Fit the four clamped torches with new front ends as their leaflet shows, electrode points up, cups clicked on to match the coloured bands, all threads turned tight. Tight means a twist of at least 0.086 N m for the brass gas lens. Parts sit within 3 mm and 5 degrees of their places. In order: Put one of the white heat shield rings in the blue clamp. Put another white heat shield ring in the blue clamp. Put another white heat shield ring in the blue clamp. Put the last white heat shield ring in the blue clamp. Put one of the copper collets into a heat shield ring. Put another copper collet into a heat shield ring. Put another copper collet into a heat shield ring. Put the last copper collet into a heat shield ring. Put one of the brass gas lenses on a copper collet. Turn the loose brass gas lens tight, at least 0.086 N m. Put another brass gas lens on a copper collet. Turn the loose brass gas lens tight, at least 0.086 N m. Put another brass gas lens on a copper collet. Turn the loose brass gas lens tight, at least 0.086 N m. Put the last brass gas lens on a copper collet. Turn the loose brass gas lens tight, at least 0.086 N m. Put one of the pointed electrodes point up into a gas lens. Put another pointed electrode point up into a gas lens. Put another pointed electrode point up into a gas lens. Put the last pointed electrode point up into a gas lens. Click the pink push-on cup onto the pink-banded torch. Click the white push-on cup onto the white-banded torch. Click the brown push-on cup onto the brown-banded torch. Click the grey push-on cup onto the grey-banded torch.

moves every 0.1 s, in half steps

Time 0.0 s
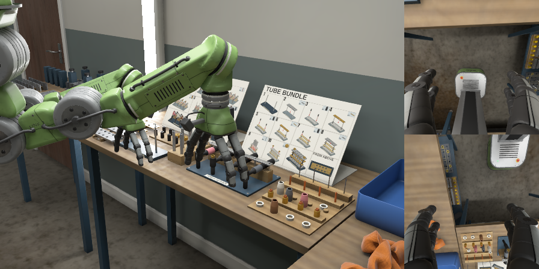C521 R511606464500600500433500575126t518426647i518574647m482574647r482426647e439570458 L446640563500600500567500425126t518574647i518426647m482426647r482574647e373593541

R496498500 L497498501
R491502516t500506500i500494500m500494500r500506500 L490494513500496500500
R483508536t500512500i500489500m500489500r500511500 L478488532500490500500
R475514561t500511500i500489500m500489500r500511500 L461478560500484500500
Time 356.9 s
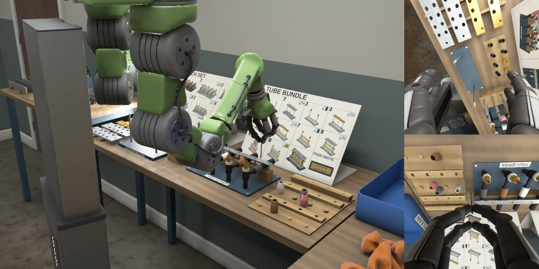C521 R551623560525594525429501570000t518494647i518509647m482507646r482493646e501606491 L439619666500600500592500540126t518574647i518426647m482426647r482574647e438583593

R448520506
R474520501
R488510500
hold
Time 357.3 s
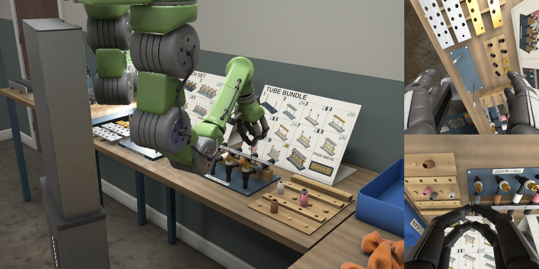C521 R546626561524594524429500570000t518494647i518509647m482507646r482493646e498608489 L439619666500600500592500540126t518574647i518426647m482426647r482574647e438583593

hold
hold
R498500496
hold
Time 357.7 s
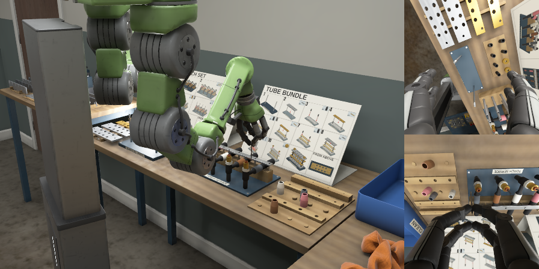C521 R546626561524594524429500570000t518494647i518509647m482507646r482493646e498608489 L439619666500600500592500540126t518574647i518426647m482426647r482574647e438583593

hold
hold
R493500503502500501500
R488500509503500502500
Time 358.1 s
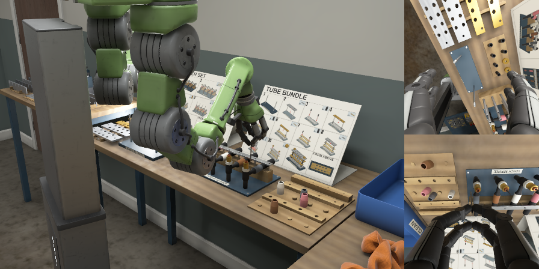C521 R545627562524594525429499570000t518494647i518509647m482507646r482493646e498608489 L439619666500600500592500540126t518574647i518426647m482426647r482574647e438583593

R483502513506500501500
R482504510506500501500
R488510505
R496516500
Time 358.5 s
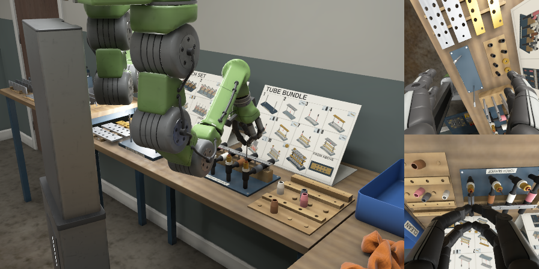C521 R543628564523593528429497570000t518494647i518509647m482507646r482493646e497610489 L439619666500600500592500540126t518574647i518426647m482426647r482574647e438583593

R499526497
R499532497
R499536497
R499536497
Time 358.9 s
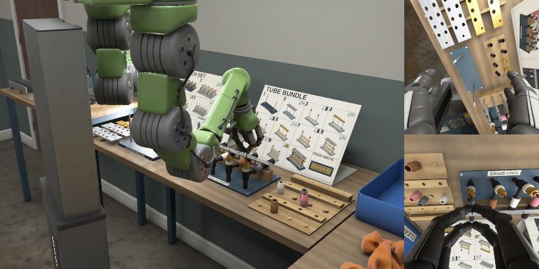C521 R543635564523593528429497570000t518494647i518509647m482507646r482493646e496612487 L439619666500600500592500540126t518574647i518426647m482426647r482574647e438583593

R499534497
R499532497
R499520497
hold
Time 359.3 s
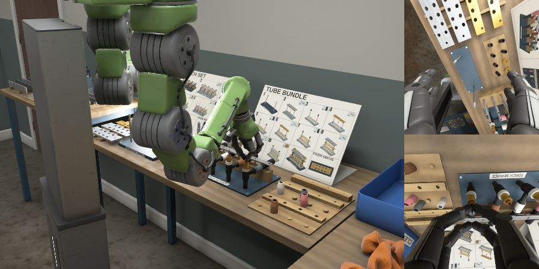C521 R543640564523593528429497570000t518494647i518509647m482507646r482493646e495614485 L439619666500600500592500540126t518574647i518426647m482426647r482574647e438583593

hold
Rt500502499i500496498
Rt500501500i500499500m500499500r500501500
Rt500499500i500501500m500501500r500499500
Rt500499500i500501500m500502500r500498500
Rt500498500i500502500m500502500r500498500
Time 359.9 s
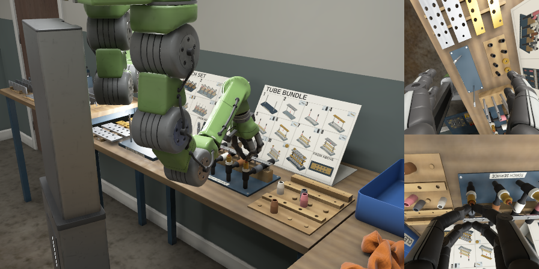C521 R543640564523593528429497570002t518492647i518510647m482508646r482492646e495614485 L439619666500600500592500540126t518574647i518426647m482426647r482574647e438583593

Rt500497500i500503500m500503500r500497500
Rt500494500i500505500m500506500r500494500
Rt500493499i500505499m500506500r500494500
hold
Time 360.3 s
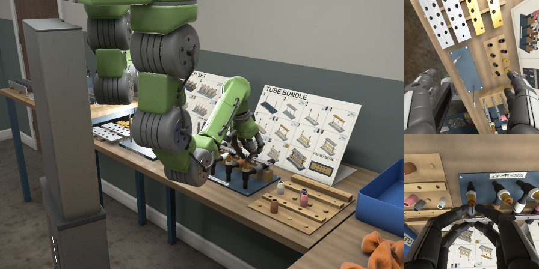C521 R543640564523593528429497570012t518487647i518514647m482513646r482487646e495614485 L439619666500600500592500540126t518574647i518426647m482426647r482574647e438583593

Rt500497500r500497501
hold
Rm500501500
R499496497t500497500i500503500m500504500r500496500
R499476497t500492500i500509500m500509500r500491500
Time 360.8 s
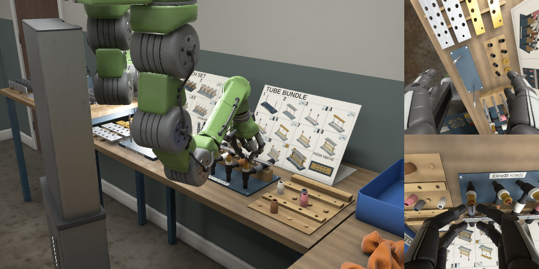C521 R543640564523593528429497570019t518482647i518517646m482517646r482483647e495614485 L439619666500600500592500540126t518574647i518426647m482426647r482574647e438583593

R500454496i500508500
R511436490
R522434483500506500500
R533454475500536500500
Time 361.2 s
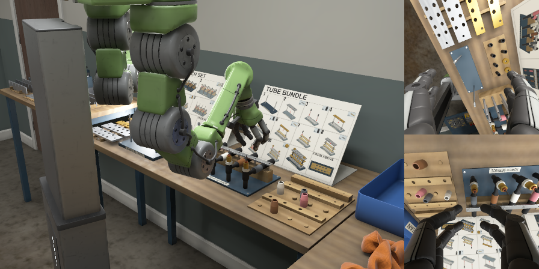C521 R546628562524593527431497573033t518476647i518524647m482524646r482476647e497611488 L439619666500600500592500540126t518574647i518426647m482426647r482574647e438583593

R543480467497568501500
R555498458497590501500
R566504451498598499500
R569508446498602499500
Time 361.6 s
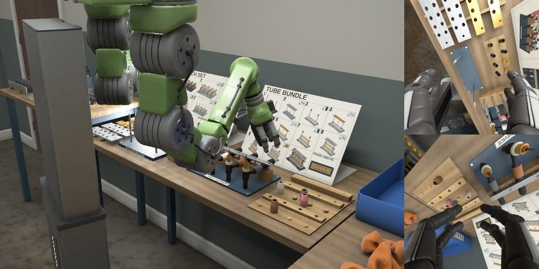C521 R558627553535594507488497599033t518476647i518524647m482524646r482476647e500608492 L439620666500600500592500540126t518574647i518426647m482426647r482574647e438583593

R570508444497602501500
R565508445497602501500
R557508450500602500500
R546510458500602500500
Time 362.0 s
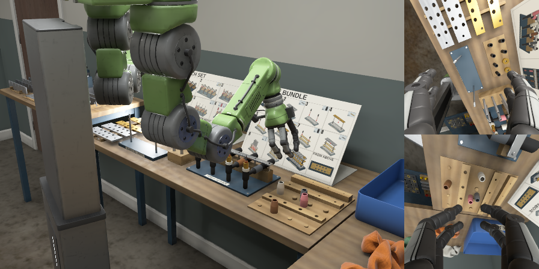C521 R571630542529594481558498582033t518476647i518524647m482524646r482476647e508603498 L439619666500600500592500540126t518574647i518426647m482426647r482574647e438583593

R538510464499600502500
R534514467499596502500
R532522466500586500500
R539540465500554500500
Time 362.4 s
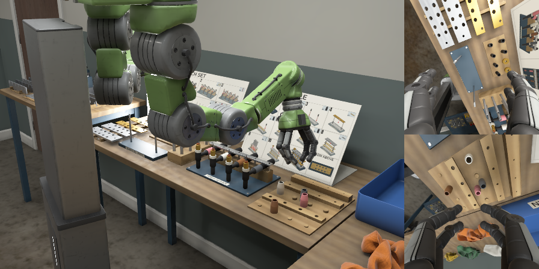C521 R578634535511594467595500530033t518476647i518524647m482524646r482476647e518593501 L439620666500600500592500540126t518574647i518426647m482426647r482574647e438583593

R544558465500522500500
R537570473
R523572481
R511562490
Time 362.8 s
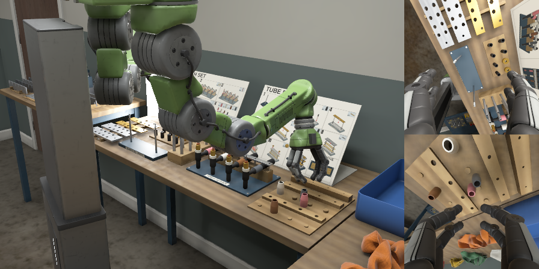C521 R585648531508594466597501526033t518476647i518524647m482524646r482476647e523600501 L439619666500600500592500540126t518574647i518426647m482426647r482574647e438583593

R503548495
R499528497
R498514496
R499504497
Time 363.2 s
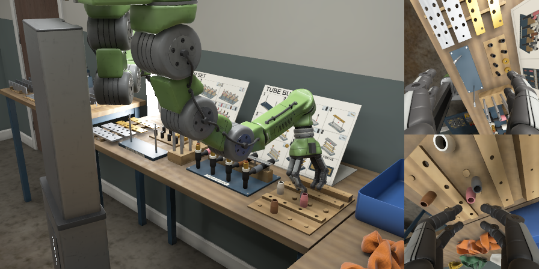C521 R585653531509594467596500527033t518476647i518524647m482524646r482476647e522603500 L439620666500600500592500540126t518574647i518426647m482426647r482574647e438583593

hold
hold
hold
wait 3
R498514496
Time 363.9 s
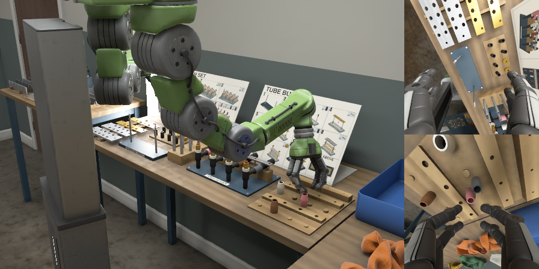C521 R585654531509594467596500527033t518476647i518524647m482524646r482476647e522604500 L439619666500600500592500540126t518574647i518426647m482426647r482574647e438583593

R498530496
R498536496
R498534496
R498528496
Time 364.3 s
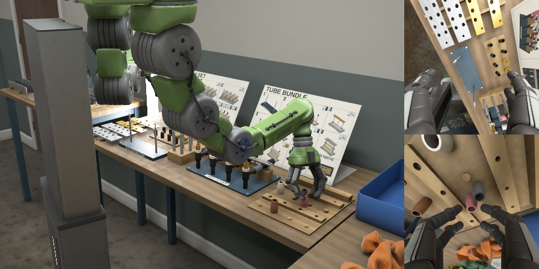C521 R585661531509594467596500527033t518476647i518524647m482524646r482476647e522605500 L439619666500600500592500540126t518574647i518426647m482426647r482574647e438583593

R499522497
R499512497
hold
hold
Rt500503500i500497500m500498500r500503500
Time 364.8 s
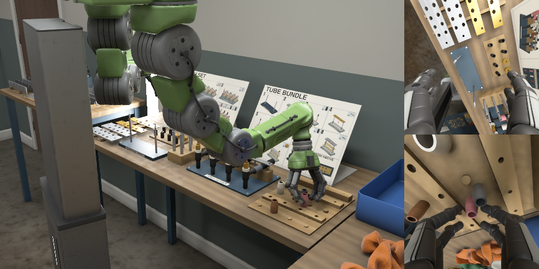C521 R585663531509594467596500527033t518476647i518524647m482524646r482476647e521606499 L439619666500600500592500540126t518574647i518426647m482426647r482574647e438583593

Rt500508500i500492500m500492500r500509500
Rt500512500i500488500m500489500r500512500
Rt500505500i500495500m500495500r500505500
Rt500503499i500494498m500496499r500505498
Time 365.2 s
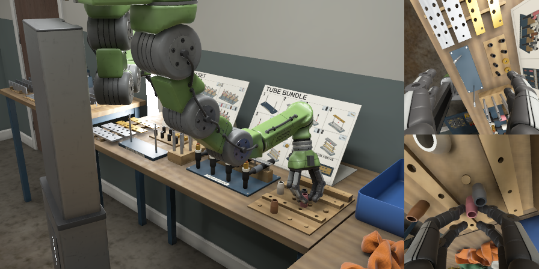C521 R585663531509594467596500527020t518483647i518519648m482516646r482485647e521606499 L439619666500600500592500540126t518574647i518426647m482426647r482574647e438583593

Rt500506497i500489495m500493497r500507496
Rt500509496i500486494m500491496r500510495
Ri500488495r500507497
Rt500511496i500486495m500494498r500506498
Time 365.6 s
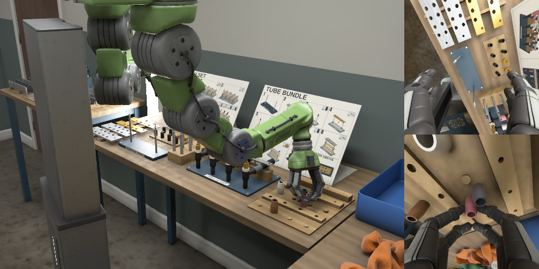C521 R585663531509594467596500527018t518483647i518517646m482508643r482493642e521606499 L439619666500600500592500540126t518574647i518426647m482426647r482574647e438583593

hold
hold
R499478497
R499458497
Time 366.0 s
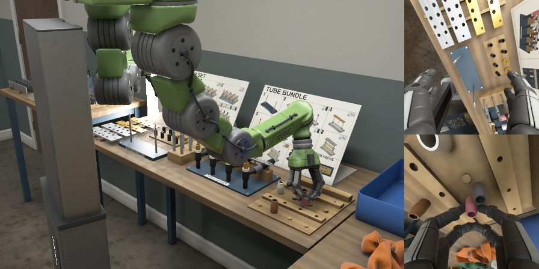C521 R585662530509594467596500527018t518483646i518518646m482507643r482494642e521606499 L439620666500600500592500540126t518574647i518426647m482426647r482574647e438583593

R498446499
R498444499
R498440499
R497438501
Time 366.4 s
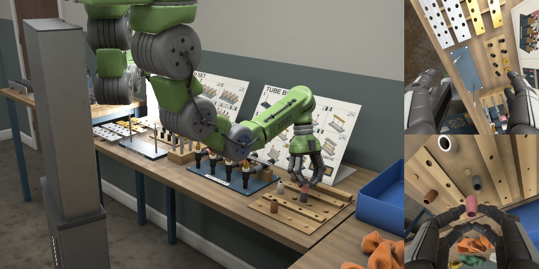C521 R584649531510594467596500527018t518484646i518518646m482507643r482494642e522603500 L439619666500600500592500540126t518574647i518426647m482426647r482574647e438583593

R492436502
R486434508
R474430517
R460432528500498500500
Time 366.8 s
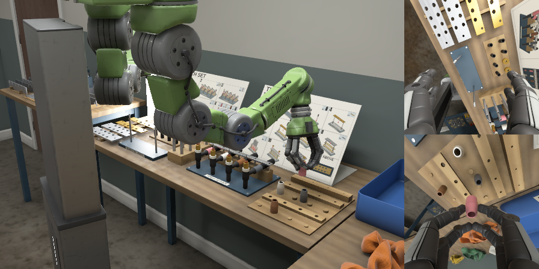C521 R581636534510594467596500527018t518484646i518518646m482507643r482494642e521596501 L439619666500600500592500540126t518574647i518426647m482426647r482574647e438583593

R447442538500486500500
R439456548500470500500
R436472553499450502500
R437486556499436502500
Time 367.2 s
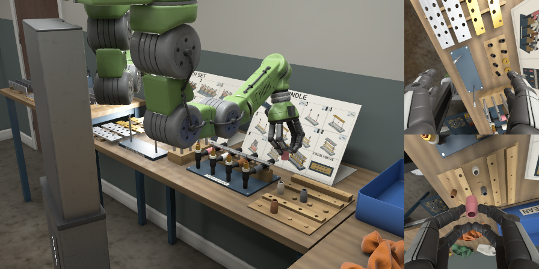C521 R569628544518594470586500551018t518484646i518518646m482507643r482494642e514589503 L439620666500600500592500540126t518574647i518426647m482426647r482574647e438583593

R426492566500432500500
R411496575500438500500
R402496584500440500500
R399498584502440501500
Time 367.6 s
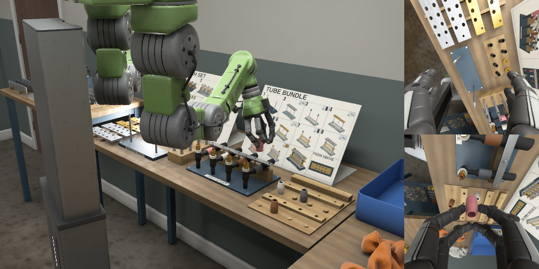C521 R551627561529594481555500584018t518484646i518518646m482507643r482494642e504592505 L439619666500600500592500540126t518574647i518426647m482426647r482574647e438583593

R399496584502442501500
R399496584502442501500
R399496584500442500500
R399496584500440500500
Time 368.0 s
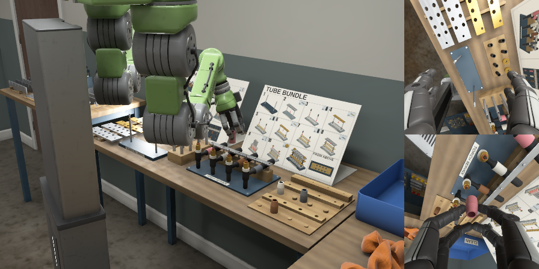C521 R533627577534594492521500598018t518484646i518518646m482507643r482494642e495593510 L439620666500600500592500540126t518574647i518426647m482426647r482574647e438583593

R397496583502440501500
R397496583501440503500
R401496581502442501500
R411496572502446501500
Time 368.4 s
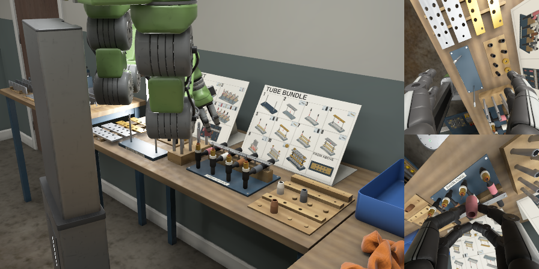C521 R510626597534594508475501597018t518484646i518518646m482507643r482494642e487592518 L439620666500600500592500540126t518574647i518426647m482426647r482574647e438583593

R438508549502462501500
R466516526502480501500
R488516509
R495506501
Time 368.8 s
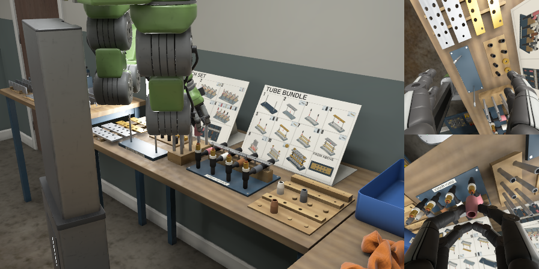C521 R503629603532594513462501592018t518484646i518518646m482507643r482494642e484593521 L439620666500600500592500540126t518574647i518426647m482426647r482574647e438583593

R498502499502500501500
hold
hold
hold
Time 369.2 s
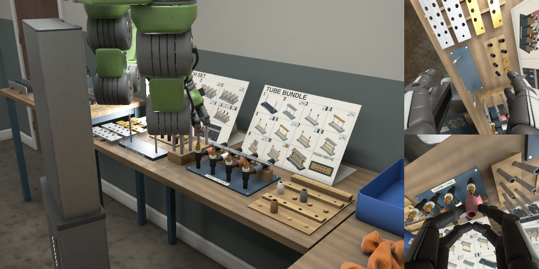C521 R502629603532594513462500592018t518484646i518518646m482507643r482494642e484593521 L439620666500600500592500540126t518574647i518426647m482426647r482574647e438583593

hold
R500498496
hold
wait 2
R500502496
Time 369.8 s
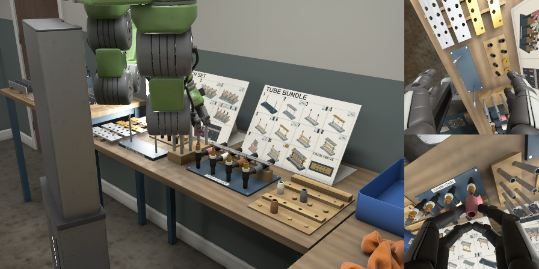C521 R503629603532594513462500592018t518484646i518518646m482507643r482494642e484593521 L439619666500600500592500540126t518574647i518426647m482426647r482574647e438583593

R502508497
R502512497
R500516496
R500522496501500498500
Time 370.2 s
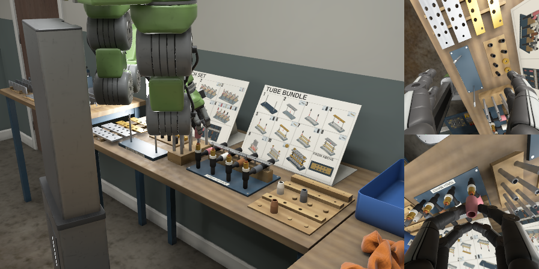C521 R503632603532594513462500592018t518484646i518518646m482507643r482494642e484594520 L439620666500600500592500540126t518574647i518426647m482426647r482574647e438583593

R499528497
R499530497
R499532497
R499532497
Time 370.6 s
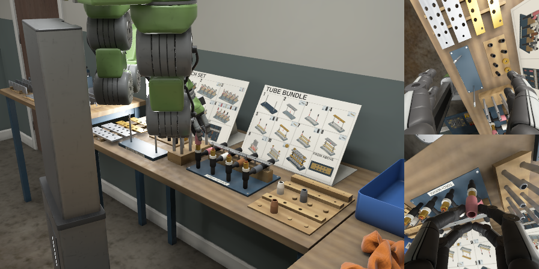C521 R503638603533594513462500592018t518484646i518518646m482507643r482494642e484597519 L439619666500600500592500540126t518574647i518426647m482426647r482574647e438583593

R499530497
R499518497
hold
hold
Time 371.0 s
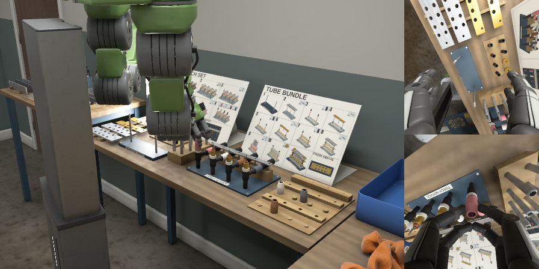C521 R503643603532594513462500592018t518484646i518518646m482507643r482494642e484598519 L439620666500600500592500540126t518574647i518426647m482426647r482574647e438583593

hold
hold
R499500497t500519491i500472487m500485492r500515492
R499504497t500532482i500457473m500469479r500530479
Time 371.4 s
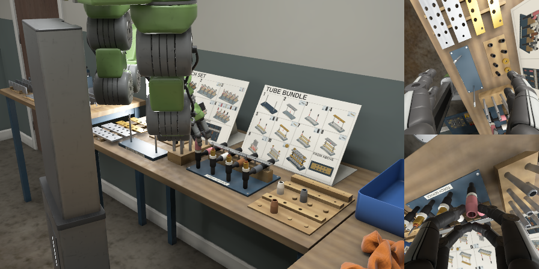C521 R503643603532594513462500592017t518484646i518517646m482506642r482495642e484598519 L439620666500600500592500540126t518574647i518426647m482426647r482574647e438583593

R499510497t500538475i500449462m500462469r500537469
R498514496i500450462r500536470
R499520495m500463470r500536471
R499526495i500449462
